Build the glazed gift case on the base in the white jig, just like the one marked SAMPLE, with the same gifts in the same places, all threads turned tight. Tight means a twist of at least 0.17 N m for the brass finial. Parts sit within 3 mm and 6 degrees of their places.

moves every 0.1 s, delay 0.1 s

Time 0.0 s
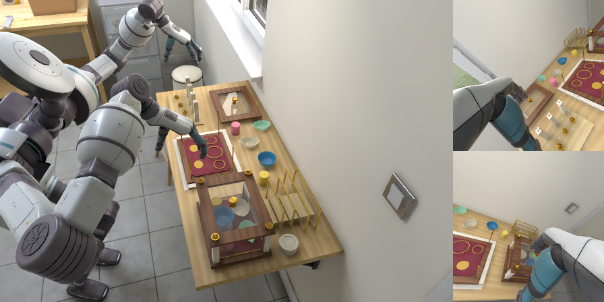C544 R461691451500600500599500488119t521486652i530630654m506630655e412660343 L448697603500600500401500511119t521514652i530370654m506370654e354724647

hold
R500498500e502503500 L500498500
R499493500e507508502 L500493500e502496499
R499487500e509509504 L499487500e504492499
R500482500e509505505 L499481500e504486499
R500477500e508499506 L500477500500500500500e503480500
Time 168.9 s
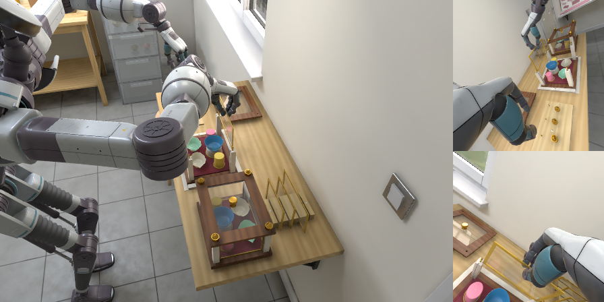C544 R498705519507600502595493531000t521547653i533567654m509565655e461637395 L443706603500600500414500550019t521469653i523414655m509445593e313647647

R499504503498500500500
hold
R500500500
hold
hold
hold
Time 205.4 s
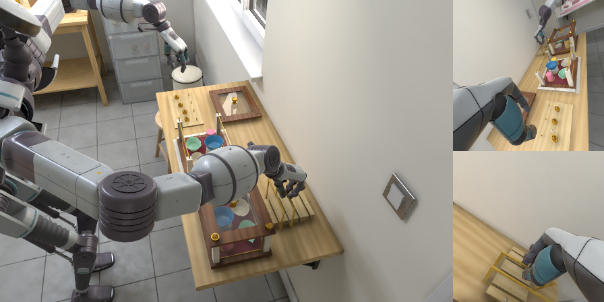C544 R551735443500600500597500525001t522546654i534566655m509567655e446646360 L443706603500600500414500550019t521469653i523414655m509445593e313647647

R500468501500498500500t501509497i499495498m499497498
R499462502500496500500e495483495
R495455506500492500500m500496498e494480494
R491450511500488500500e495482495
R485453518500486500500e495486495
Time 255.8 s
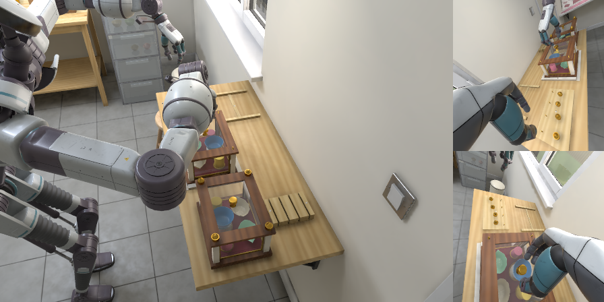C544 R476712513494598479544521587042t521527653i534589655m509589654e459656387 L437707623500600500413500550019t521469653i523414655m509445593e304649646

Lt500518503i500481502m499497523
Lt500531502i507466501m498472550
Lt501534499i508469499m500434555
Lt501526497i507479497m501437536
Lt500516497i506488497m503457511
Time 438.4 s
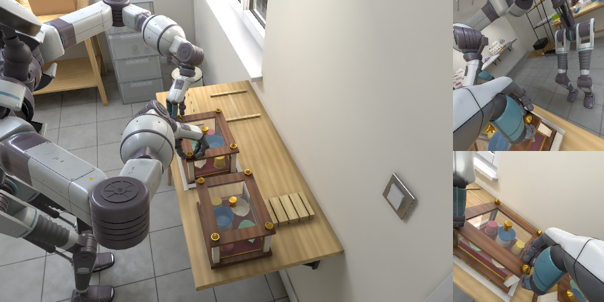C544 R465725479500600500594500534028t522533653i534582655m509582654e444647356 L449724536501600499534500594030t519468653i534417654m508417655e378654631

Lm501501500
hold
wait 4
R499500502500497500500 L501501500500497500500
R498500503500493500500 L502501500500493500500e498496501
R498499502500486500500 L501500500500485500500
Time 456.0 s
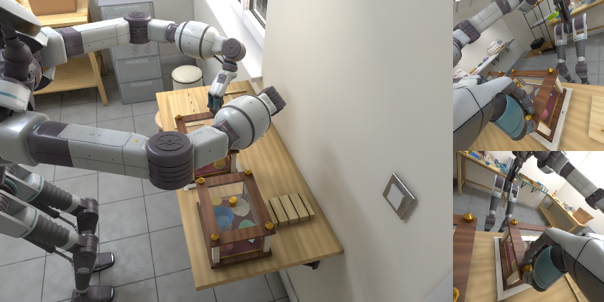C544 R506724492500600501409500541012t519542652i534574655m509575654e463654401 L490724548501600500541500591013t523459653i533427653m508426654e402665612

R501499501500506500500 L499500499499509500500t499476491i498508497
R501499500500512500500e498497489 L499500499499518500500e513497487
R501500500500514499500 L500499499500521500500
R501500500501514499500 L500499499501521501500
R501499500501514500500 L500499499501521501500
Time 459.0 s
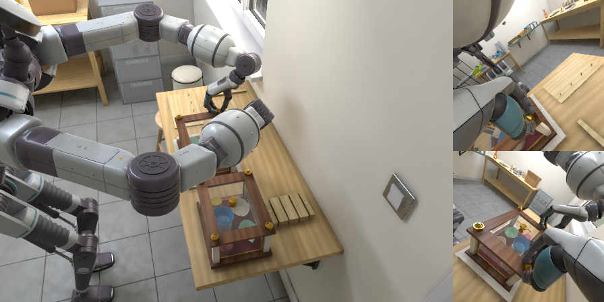C544 R506724491499600501459499591011t521542652i535574654m509574654e457652380 L490724548500600499600500506013t522459653i533427653m509425654e420651591

R502499501500501499500
R502500501500504499500 L499500500500502500500
R502500501500508499500e498494495 L499500500500504500500
R502500501500510500500 L499500500500505500500
R503500500500510500500 L499500501501506500500
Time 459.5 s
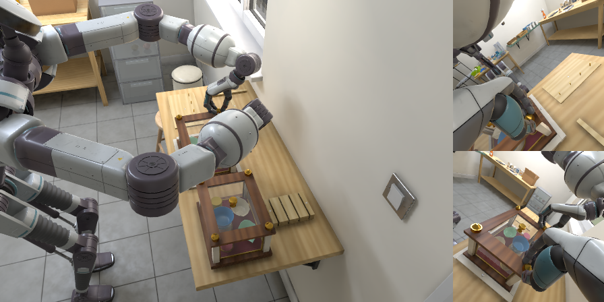C544 R505724492500600500464500593012t522541653i534574655m509574654e456651379 L490724548500600499600500504013t522459653i533427653m509425654e420650590

R503500500500510499500 L499500501501506500500
R503500500500510499500 L499500500500505501500t496476491
L499500501500504501500
Le501495499
R503500501
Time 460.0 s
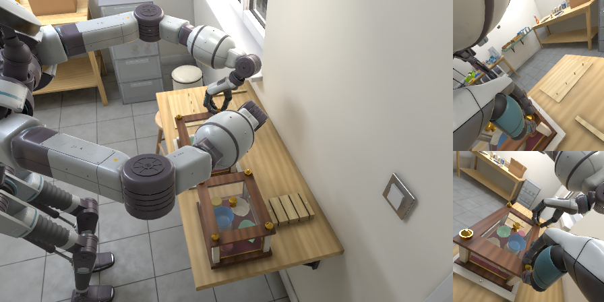C544 R505724492499600500478500598012t522541653i534574655m509574654e455649376 L490724548500600499600500495013t523460653i533427653m509425654e421650589

hold
Rt506518494i497488495m500493497 Lt496481494i499507498m500506498
Rt502506498i499496498m500497499 Lt498494498i500502499m500502499
Rt500499500i500501500m500501500 Lt500501500i500499500m500499500
hold
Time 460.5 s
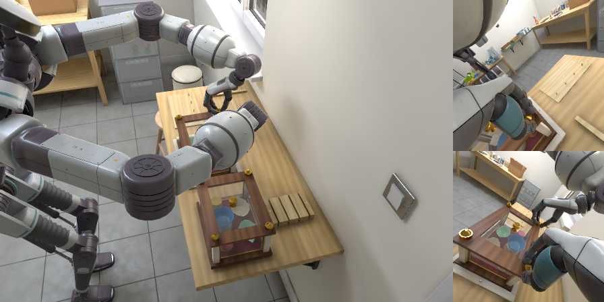C544 R505724492499600500478500598013t522541653i534575655m509574654e455649376 L490724548500600499600500495014t523460653i534427653m509425654e421649589

R502500500500501499500m500501500 Li500499500m500499500
Rt499500500i499500500m500501500 Lt500500499i500499500m500499500
Rt500498500i499501500m500503500 Lt500502499i500497500m500497499
Rt500494500i499506499m500506500 Lt499504500i500494501m500494500
Rt500493500i499507498m500506500 Lt499504500
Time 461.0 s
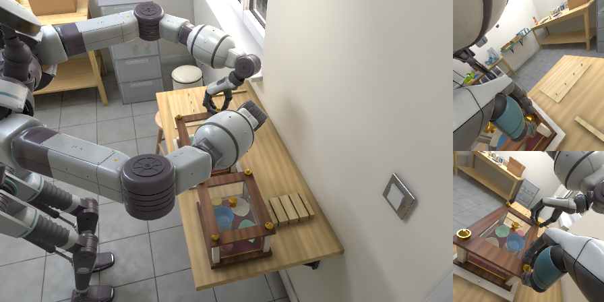C544 R506724492500600500479500598018t522538653i534578656m509576654e455649375 L490724548500600499600500494019t523463653i533425653m509423654e421649589

Rt500496500 Li500496501
Rt500499500i500501499 Lt499501500i500498500m500499500
Rt500501500i500498500 Li500498500
Lt499499500
hold
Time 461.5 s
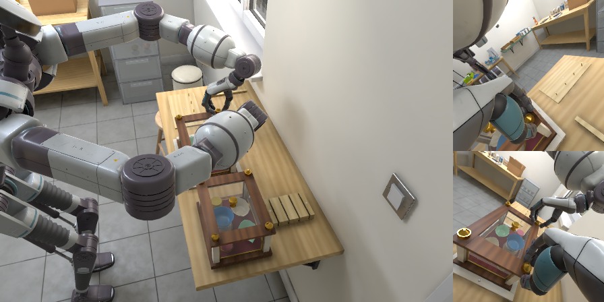C544 R506724492500600500479500598029t522533653i533584654m509582654e455649375 L490724548500600499600500494029t522467653i534419654m509417654e421649589

hold
L500500498500497500500
L500500496500492500500
L500500497500485500500
L500499500500477500500
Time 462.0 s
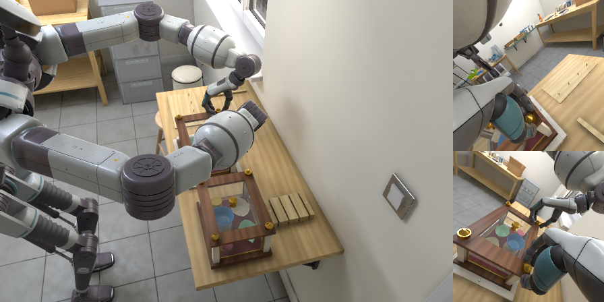C544 R506724492500600500479500598028t522533653i533582654m509582654e455649375 L490724547500600500600500503028t521466653i534418654m509417654e421649589

L500499502500467500500e488504517
L500500502499460499500
L500499501499457499500e479504529
L500499501499457500500
L500499500499456500500e471500534
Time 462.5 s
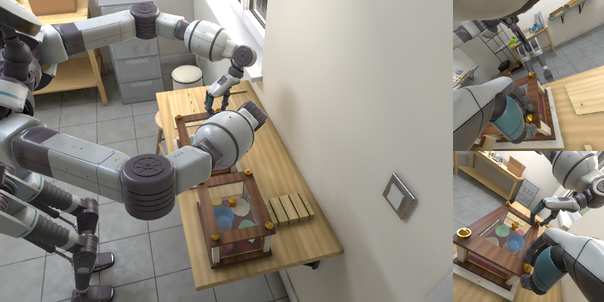C544 R506724492500600500479500598028t522533653i533582654m509582654e455649375 L490724547500600501577499564028t521466653i534418654m509417654e414652599

L500500500498456500500
L500498501498456499500e466497536
L499499501499458499500
L499499501499465499500e469493527
L499500500498474499500
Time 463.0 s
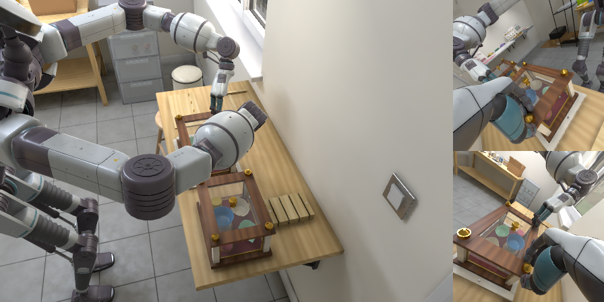C544 R506724492500600500479500598028t522533653i533582654m509582654e455649375 L490724547499600501509499600028t521466653i534418654m509417654e399651616

L500501500498485498500
L500505499499495499500
L501505500
L501503500
hold
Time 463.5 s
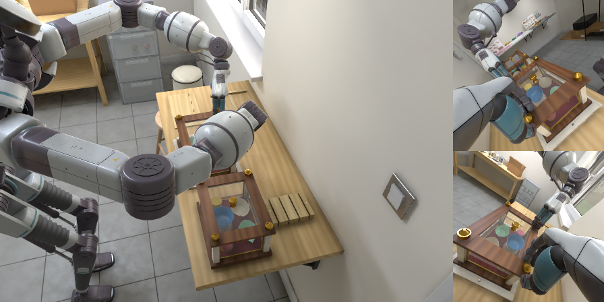C544 R506724492500600500479500598028t522533653i533582654m509582654e455649375 L490724547500600499491501600028t521466653i534418654m509418654e393650621

hold
Li500499501
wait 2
L499501501t500497500i500502500m500503500
L499499501t500496500i500505500m500505500
Lt500496500
L500499500t500496500i501500500m500505500
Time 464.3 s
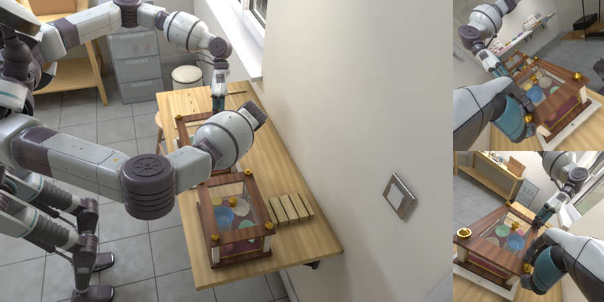C544 R506724492500600500479500598028t522533653i533582654m509582654e455649375 L490724547500600499491501600024t521464653i534420655m509420654e393650621

Li500497500m500505500
Lt500502500m500505500
L500499499500501500500t500496499i499504499m500502499
L500500500500504500500t501485496i499510498m500505497
L500500500500508500500t502479494i499511497m500507496
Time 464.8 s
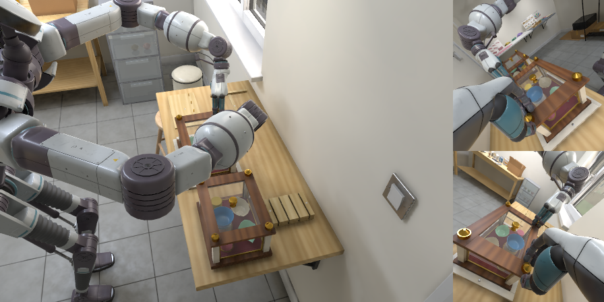C544 R506724492500600500479500598028t522533653i533582654m509582654e455649375 L490724547500600499491501600020t521463653i533420655m509425655e393650621

L500500500500510500500i499508498e508500494
L500499499500512500500t502479493i499507498m499509496
L499499499500514500500t501478492i499509497m499510495
L499499499500514500500t500476492m499511495
L499499499500514500500
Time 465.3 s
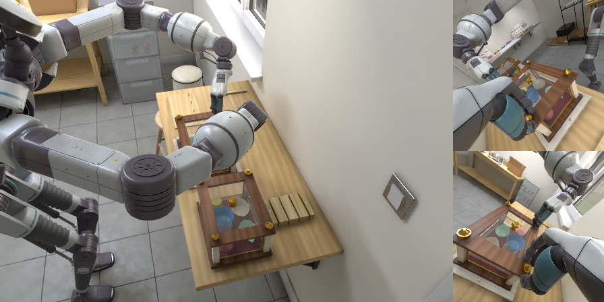C544 R506724492500600500479500598028t522533653i533582654m509582654e455649375 L490724548501600499510501599013t524459653i533426654m508426654e397652618

L499499498500515501500m500510496e512500488
L499499498500515501500
L499499498501514500500t496477492i498510497m500509496
L499499499501512500500
L499499499
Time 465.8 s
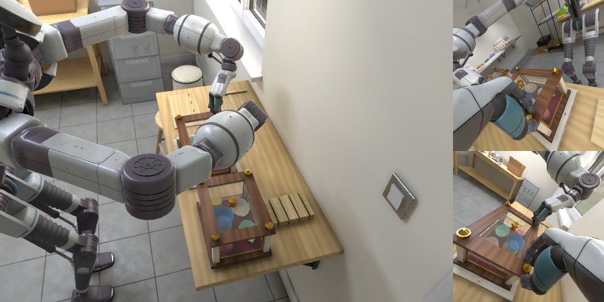C544 R506724492500600500479500598028t522533653i533582654m509582654e455649375 L490724548501600499535501594013t527459653i534426654m508427654e402653613

L499500499500503501500
Lt494477491i498510496
hold
L500499498500502500500
L500499499500506500500t493478492
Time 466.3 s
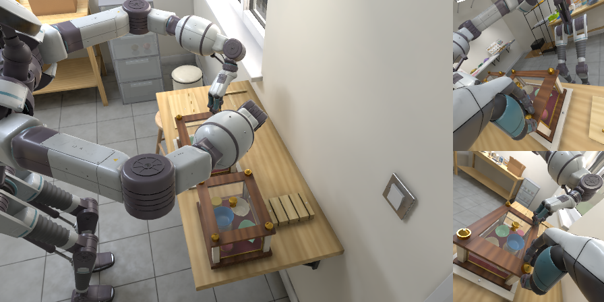C544 R506724492500600500479500598028t522533653i533582654m509582654e455649375 L490724548500600499541501591012t526459653i534427653m508426654e404653611

L499499499500511500500e508497492
L500499499500514500500
L501499499500514500500t493478491i499506498
L501499498501514500500
L500500498501514500500t491478491
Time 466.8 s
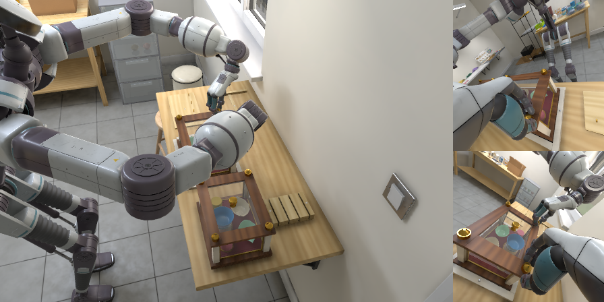C544 R506724492500600500479500598028t522533653i533582654m509582654e455649375 L490724548500600499557501582011t526458653i533428653m508425654e408653607

L500499498500509500500
L500499498500504500500
hold
Lt490479492m500511495
hold
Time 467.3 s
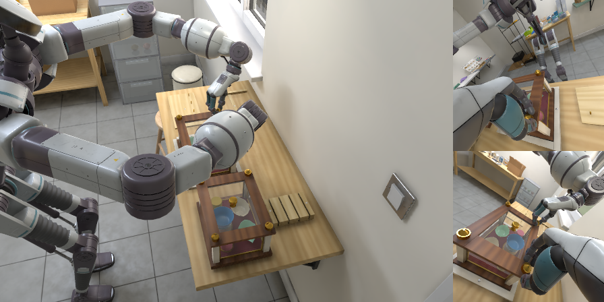C544 R506724492500600500479500598028t522533653i533582654m509582654e455649375 L490724548500600499567501575011t526458652i533429653m508425654e410654605

L500499499500505500500
L500499499500508500500t489479491e506496493
L500499499501510500500
L500499498501510500500
L500499498500510500500t488479492
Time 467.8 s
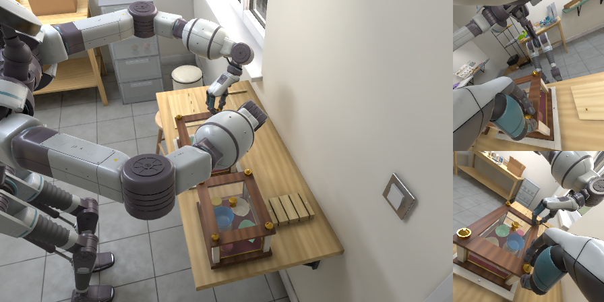C544 R506724492500600500479500598028t522533653i533582654m509582654e455649375 L490724548500600499574500567011t526458652i533429653m508425654e412653603

L500499499500510500500
hold
hold
Lt492484494i499503499m500509496
L500499498500502500500t496495498i500501500m500503499
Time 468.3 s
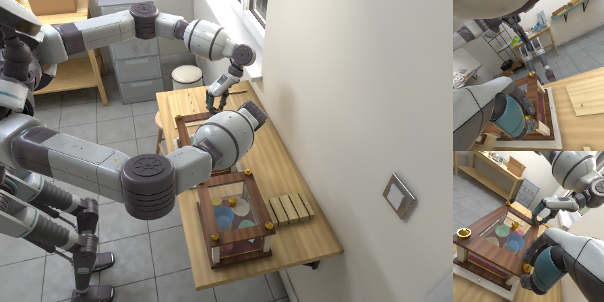C544 R506724492500600500479500598028t522533653i533582654m509582654e455649375 L490724548500600499580501560011t525458652i533429653m508425654e413653600

Lt500501500i500499500m500499500
hold
Lt499501500i500499500m500499500
L500500499i500499500m500499500
Lt498502500i500497500m500497500
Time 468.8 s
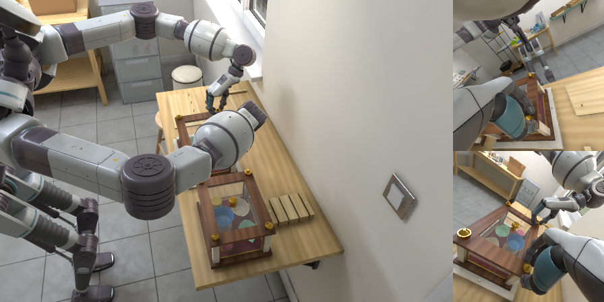C544 R506724492500600500479500598028t522533653i533582654m509582654e455649375 L490724548500600499581501559016t527461653i533427653m507423654e414653600

Lt498503500i500495500m500495500
Lt498503499i500496500m500497500
Li500499500
Lt499501500i500499500
Lt498501501i500498501m501499500
Lt498501501i500496501
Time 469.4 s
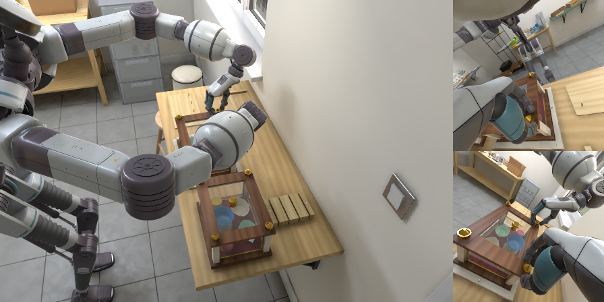C544 R506724492500600500479500598028t522533653i533582654m509582654e455649375 L490724548500600499581501559024t524465653i533422653m508419654e414653600

Lt498501500i500496501m501499500
Lt498501500i500497501
R500498500 L500498500
R500488500e500492500 L499488501500499500500
R500477497500501500500e498487496 L497478504500497500500
R500472482500504500500e491485482 L488477517500489500500e481486523
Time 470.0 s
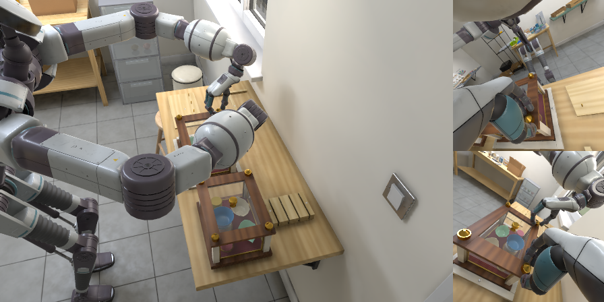C544 R506722492500600500479500598028t522533653i533582654m509582654e455648375 L490722548500600499581501559028t522466653i534418655m508418654e414652600

R499475465500506500500e484488469 L477483531500480500500e464489540
R498481454500507500500e478492460 L472487539500474500500e452493548
R498487451500508500500e475495459 L471490539500472500500e448496547
R499492448500509501500e473497459 L473493538499471500500e446497543
R500494447500510501500e471498461 L474494537499471501500e444497539
